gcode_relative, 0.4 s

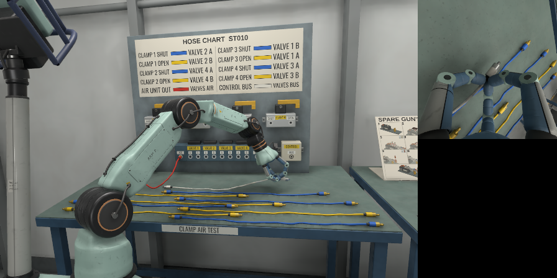R 467 -499 53, -3 -50 -87, -90 -37 24, 3, tips 0 -12 132, 10 5 129, -4 4 133. Base. Camera -706 -402 463, 97 16 -19, 15 -99 -4

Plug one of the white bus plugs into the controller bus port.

G91 G1 X4.4 Y-4.1 Z10.1 A2.4 B0.0 C8.4 S0.0
M100 (middle) 1.7 -1.2 -0.5
